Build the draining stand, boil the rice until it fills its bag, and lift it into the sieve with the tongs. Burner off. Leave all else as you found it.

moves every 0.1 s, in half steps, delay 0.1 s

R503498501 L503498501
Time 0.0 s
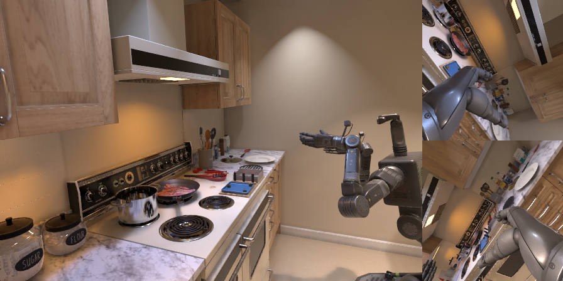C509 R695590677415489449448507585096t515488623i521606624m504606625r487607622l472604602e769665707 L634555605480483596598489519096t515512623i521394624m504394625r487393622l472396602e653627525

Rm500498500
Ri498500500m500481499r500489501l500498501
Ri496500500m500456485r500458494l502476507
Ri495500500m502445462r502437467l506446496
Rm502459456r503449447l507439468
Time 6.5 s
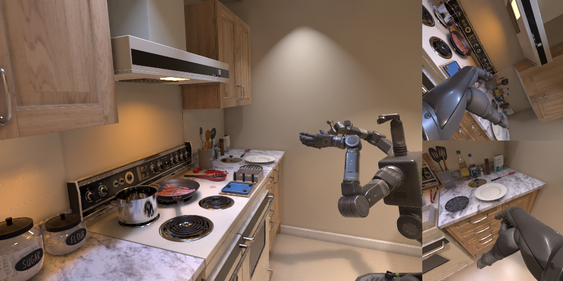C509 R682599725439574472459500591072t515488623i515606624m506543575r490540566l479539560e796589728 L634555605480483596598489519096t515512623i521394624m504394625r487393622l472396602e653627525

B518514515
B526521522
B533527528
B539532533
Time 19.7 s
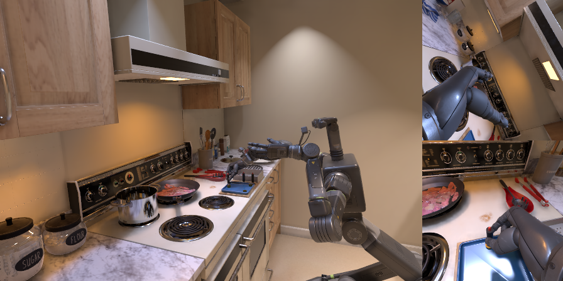C509 R521627640454582465439500579003t516534624i516558625m506545563r490543556l478542551e618592689 L555555545443483580582489556096t515512623i521394624m504394625r487393622l472396602e604627479

R503500498
R505500497
R505498497
R504498495
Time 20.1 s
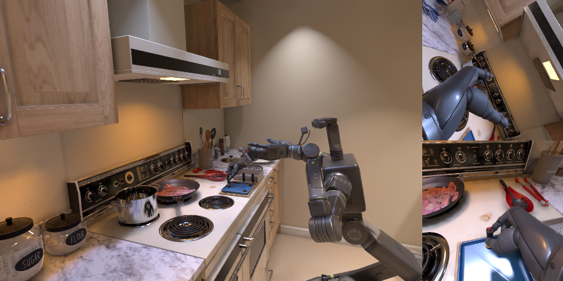C509 R521627640454582465439500579003t515534624i516558625m506545563r490543556l478542551e618592689 L554556545443483580582489556096t515512623i521394624m504394625r487393622l472396602e604627479

hold
R502496499
R500494500
R503496501
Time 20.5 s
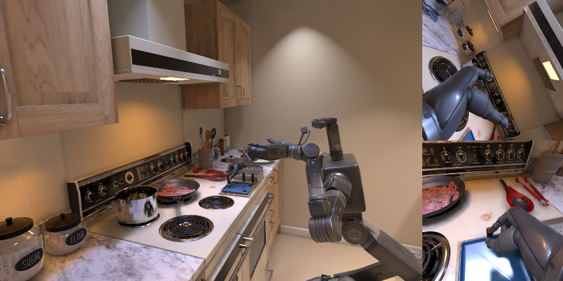C509 R521627639455582465439500579003t515534624i516558625m506545563r490543556l478542551e618592689 L554556545443483580582489556096t515512623i521394624m504394625r487393622l472396602e604627479

hold
R504502502
R504504502
R503504501
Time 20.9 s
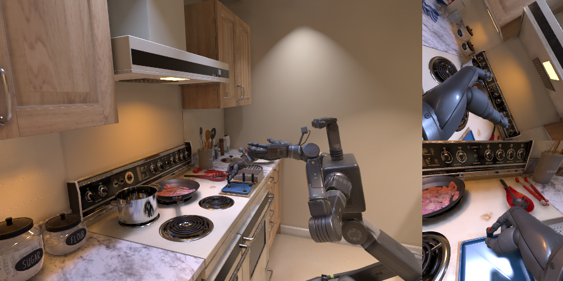C509 R521627639454582465439500579003t515534624i516558625m506545563r490543556l478542551e618592689 L555555545443483580582489556096t515512623i521394624m504394625r487393622l472396602e604627479

R503502501
R503502501
R503502501
R503502501
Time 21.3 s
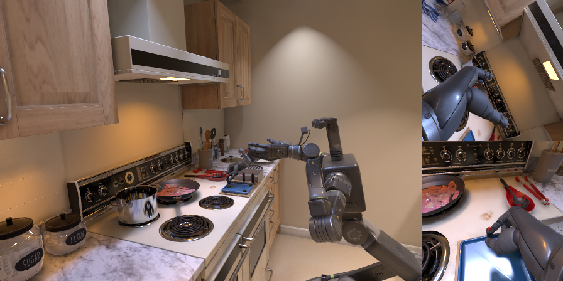C509 R521628639454582465439500579003t515534624i516558625m506545563r490543556l478542551e618592689 L554556545443483580582489556096t515512623i521394624m504394625r487393622l472396602e604627479

R503502501
R503502501
R504502502
R502502503
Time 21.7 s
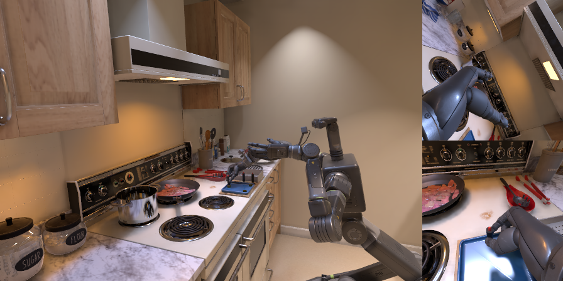C509 R521629639455582465439500579003t515534624i516558625m506545563r490543556l478542551e618593689 L555556545443483580582489556096t515512623i521394624m504394625r487393622l472396602e604627479

R501502502
R501504502
R501506502
hold
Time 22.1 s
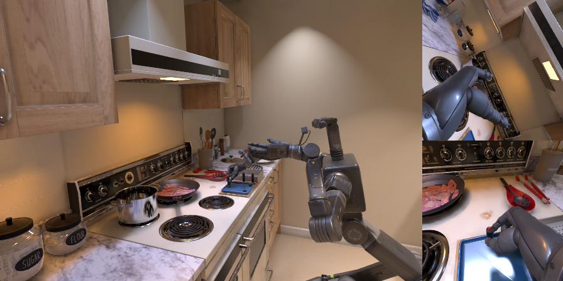C509 R521629639454582465439500579003t516534624i516558625m506545563r490543556l478542551e618593689 L555555545443483580582489556096t515512623i521394624m504394625r487393622l472396602e604627479

R503506501
hold
R503504501
hold
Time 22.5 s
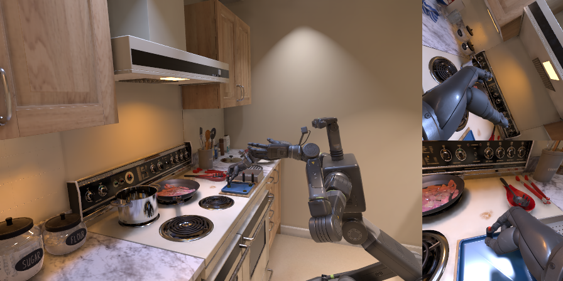C509 R521629639454581465439500579003t517534624i516558625m506545563r490543556l478542551e618593689 L555556545443483580582489556096t515512623i521394624m504394625r487393622l472396602e604627479

R503498501500500500500
hold
hold
hold
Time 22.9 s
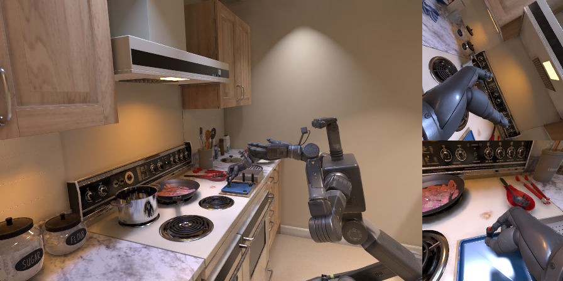C509 R521629639454582465439500579003t516534624i516558625m506545563r490543556l478542551e618593689 L554556545443483580582489556096t515512623i521394624m504394625r487393622l472396602e604627479

hold
hold
R503502501t505538480i508463478
R501506502t505539479
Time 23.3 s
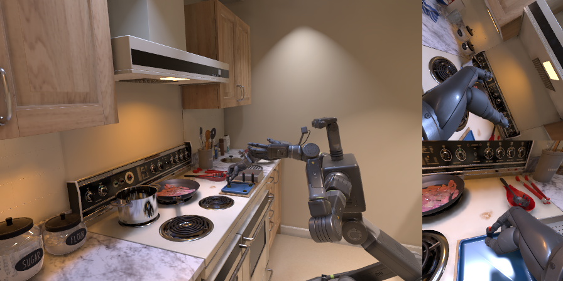C509 R521629639454582465439500579003t516534624i516558625m506545563r490543556l478542551e618593689 L554556545443483580582489556096t515512623i521394624m504394625r487393622l472396602e604627479

R501510502i509462477
R501514502i508462477
R501518502
R501522502
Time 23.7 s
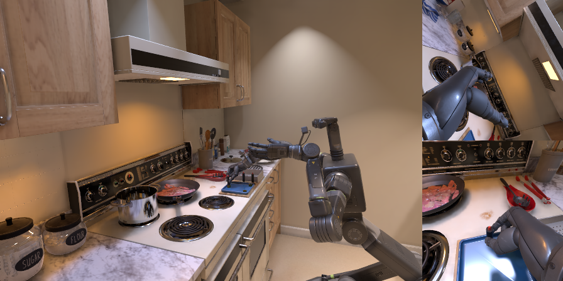C509 R521630639453581465439499579002t517534624i516558625m506545563r490543556l478542551e618593689 L555555545443483580582489556096t515512623i521394624m504394625r487393622l472396602e604627479

R501524502
R501528502
R501532502
R501536502
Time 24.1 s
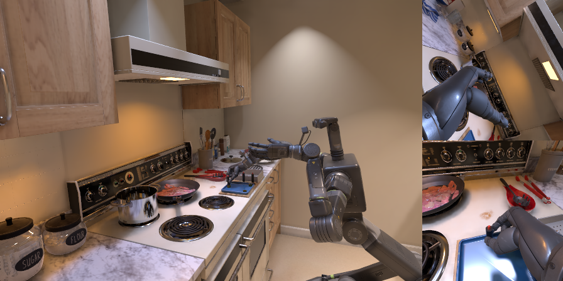C509 R521630639452581465439499579002t518535624i516558625m506545563r490543556l478542551e618594690 L555555545443483580582489556096t515512623i521394624m504394625r487393622l472396602e604627479

R500540500
R500542500
R498546501
R498550501
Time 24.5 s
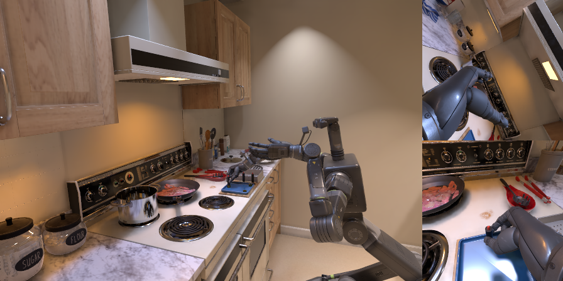C509 R522631639452580465439498579002t520534624i517558625m506545563r490543556l478542551e618595690 L556555545443482580582489556096t515512623i521394624m504394625r487393622l472396602e604627479

R497502502501500497500
R496500500500500496500
hold
R499504503
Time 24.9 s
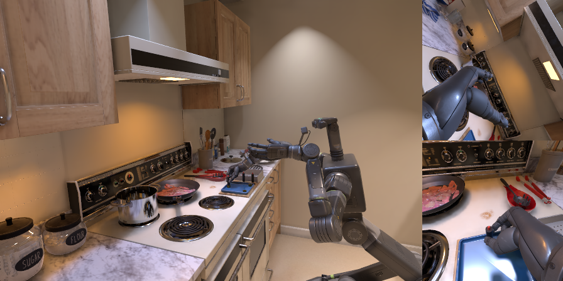C509 R521630639453581464439499579002t519534624i516558625m506545563r490543556l478542551e618594690 L554556545443483580582489556096t515512623i521394624m504394625r487393622l472396602e604627479

L504498502
hold
R501498502500500500500
hold
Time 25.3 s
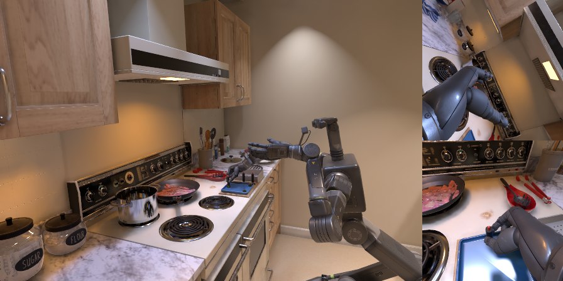C509 R521630639453581464439499579002t519534624i516558625m506545563r490543556l478542551e618594690 L555556545443483580582489556096t515512623i521394624m504394625r487393622l472396602e604627479

hold
hold
R503498501
hold
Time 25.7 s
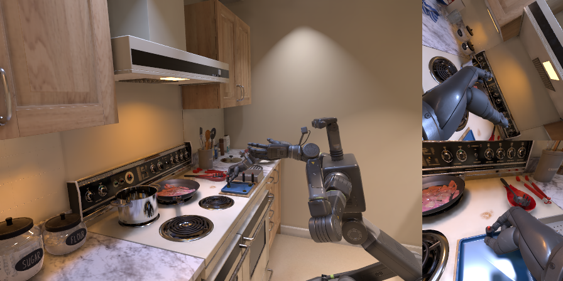C509 R521630639453581465438499579002t519534624i516558625m506545563r490543556l478542551e618594690 L555556545443483580582489556096t515512623i521394624m504394625r487393622l472396602e604627479

hold
hold
Rt503533484i507466482
Rt501515495i503485494
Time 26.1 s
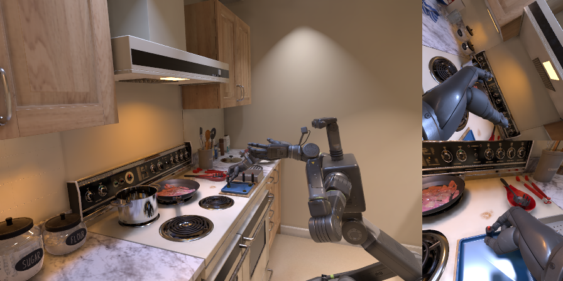C509 R521630639453581465439498579002t519535624i516558625m506545563r490543556l478542551e618594690 L555556545443483580582489556096t515512623i521394624m504394625r487393622l472396602e604627479

Rt500499500i500501500
Rt500499500
Rt500499500i499501500
Rt500499500i500501500
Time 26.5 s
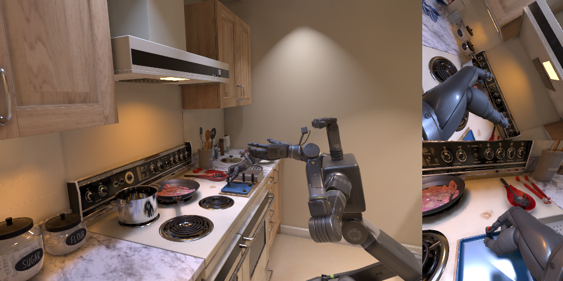C509 R521630639453581465439499579006t519532624i516560626m506545563r490543556l478542551e618594690 L555556545443483580582489556096t515512623i521394624m504394625r487393622l472396602e604627479

Rt500497499i500504499m500500501
Rt498491500i499510499m500501503r500500503l500500503
Rt497492500m500499506r500498506l501498505
Rt497495500i499505500m500497506r500496505l500499503
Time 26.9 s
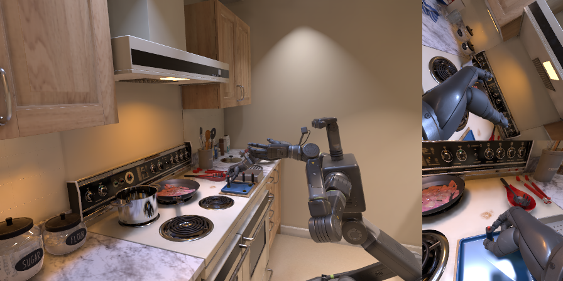C509 R521630639453581464438499579015t518527624i515567625m506546565r490543558l478542553e618594690 L555556545443483580582489556096t515512623i521394624m504394625r487393622l472396602e604627479

Rt498499500m500499506r500498505l501498505
R504488502501500497500m500500505r500501503
R506478506r500501503
R514456512r500500502l500500502
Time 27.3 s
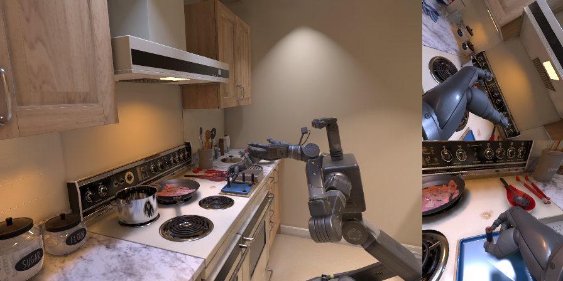C509 R521629639454581465439499579018t515524624i515570625m506544572r490541564l479539558e618593690 L554556545443483580582489556096t515512623i521394624m504394625r487393622l472396602e604627479

R527438521m500500501
R548442536499500498500m500500501r500499501
R566458551
R577474561
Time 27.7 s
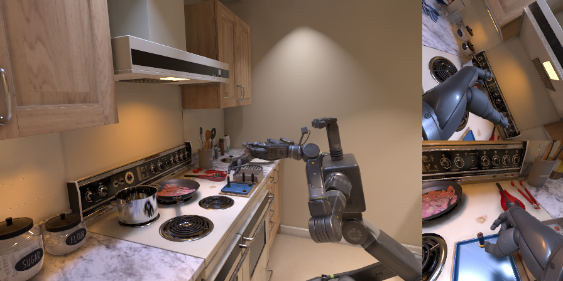C509 R528619644454582465439500579018t515524624i515570625m506543574r490540565l478539559e622588694 L555556545443483580582489556096t515512623i521394624m504394625r487393622l472396602e604627479

R578482563
R576486559
R570486554
R553490541
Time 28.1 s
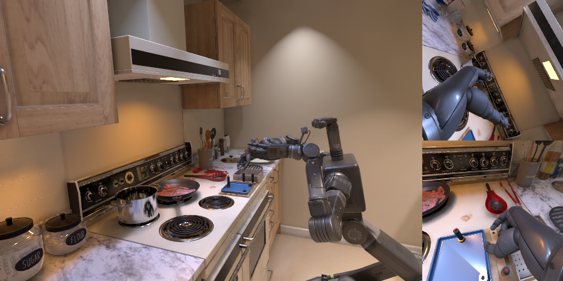C509 R543615657454581464439500579018t515524624i515570625m506543574r490540566l478539560e635587708 L555556545443483580582489556096t515512623i521394624m504394625r487393622l472396602e604627479

R537494529502502499500
R521496515
hold
hold
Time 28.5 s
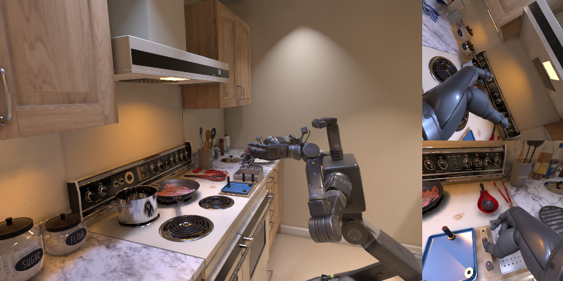C509 R550614662454582466439499580018t515524624i515570625m506543574r490540566l478539560e642587714 L554556545443483580582489556096t515512623i521394624m504394625r487393622l472396602e604627479

hold
R500510500
R496524498
R492538495
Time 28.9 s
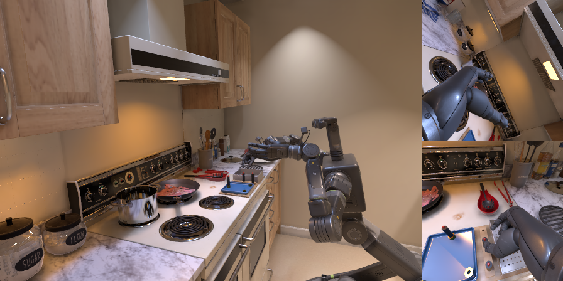C509 R550616662454582466439500580018t515524624i515570625m506543574r490540566l478539560e642587714 L555556545443483580582489556096t515512623i521394624m504394625r487393622l472396602e604627479

R492544495499498498500
R492548495
R492546495498500501500
R492538495
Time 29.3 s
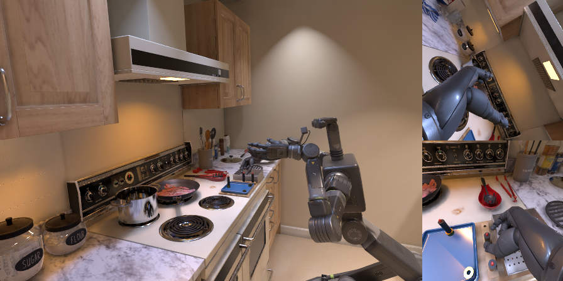C509 R547625660455582465439501579018t515524624i515570625m506543574r490540566l478539560e640591714 L554556545443483580582489556096t515512623i521394624m504394625r487393622l472396602e604627479

R495528496e493506497
R499514498500500500500e495500496
hold
hold
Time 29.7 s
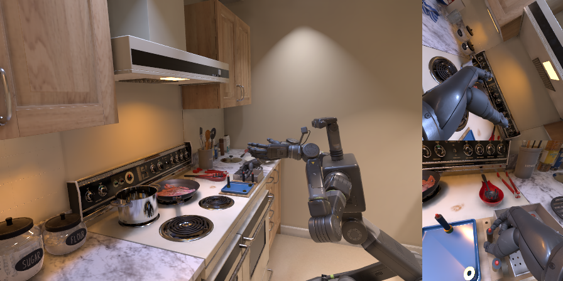C509 R546631659455582465439501579018t515524624i515570625m506543574r490540566l478539560e638593714 L555556545443483580582489556096t515512623i521394624m504394625r487393622l472396602e604627479

Rt500502500i500498500
Rt500504500i500496500
hold
Rt500503500i500496500
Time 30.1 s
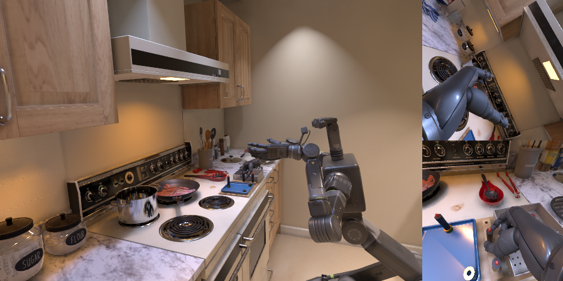C509 R546631660455582465439501579014t515526624i515568625m506543574r490540566l478539560e638594714 L555556545443483580582489556096t515512623i521394624m504394625r487393622l472396602e604627479

Rt500503500i500496500
Ri500496500
Rt499503500i500496500
Rt500503500i501496500
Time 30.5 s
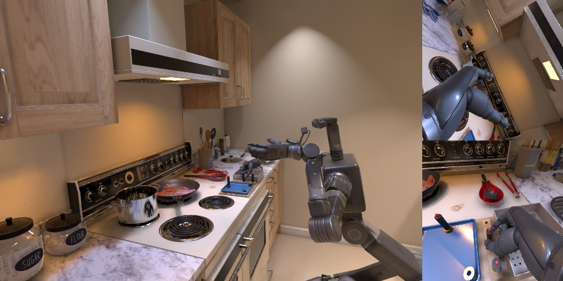C509 R546631660455582465439501579009t515529624i515563625m506544574r490540566l478539560e638594714 L554556545443483580582489556096t515512623i521394624m504394625r487393622l472396602e604627479

Rt500503500i501496500
Rt500503500i500496500
Rt500499500i500499500
Rt501506499i501494498m500500499r500500499l500500499
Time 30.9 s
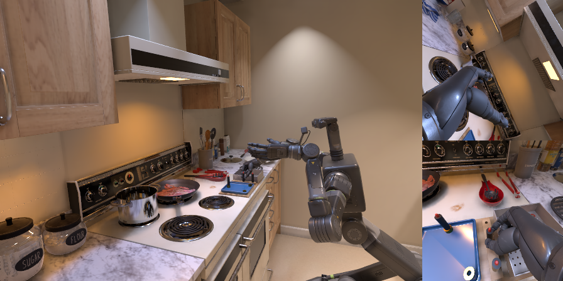C509 R546631660455582465439501579005t515531624i516560626m506544574r490540566l478539560e638594714 L555556545443483580582489556096t515512623i521394624m504394625r487393622l472396602e604627479

Rt501513496i502488495m500500497r500500497l501500497
Rt502517494i503485494
Rm500500497r500500497
Rt501516495i502485495m500500497r500500497l501500498
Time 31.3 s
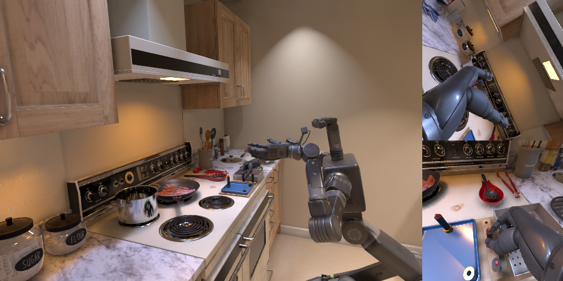C509 R546631660455582465439501579003t515533624i517558625m506544571r490540563l479539557e638594714 L554556545443483580582489556096t515512623i521394624m504394625r487393622l472396602e604627479

Rm500500497l500500498
Rm500500497r500500497l500500498
Ri503484494m500500497r500500497l500500498
hold
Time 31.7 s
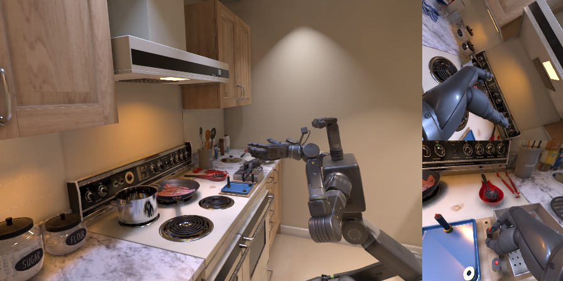C509 R546631660455582465439501579003t515533624i516558625m507544568r491540560l479539555e638594714 L555556545443483580582489556096t515512623i521394624m504394625r487393622l472396602e604627479

R503488501t503525490i504476489m500500497r500501498l500501498
R501474502t505533485i506468483m500500497
R501454502t505533484i505468482
R502436499t505534484i505467481m500501498r499501499l500501499
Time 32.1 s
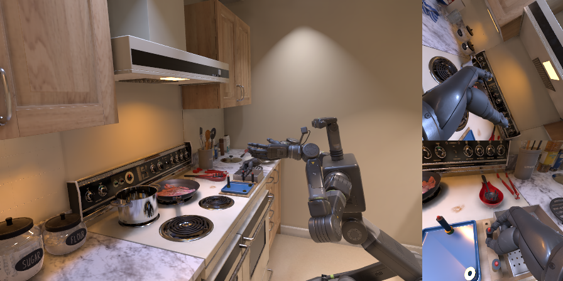C509 R546627660455582465439501579002t514534624i517558625m507544564r491541558l479540552e639593714 L554556545443483580582489556096t515512623i521394624m504394625r487393622l472396602e604627479

R501436478
R498454447t506533484r499501499l500501499
R497476418
R495488403
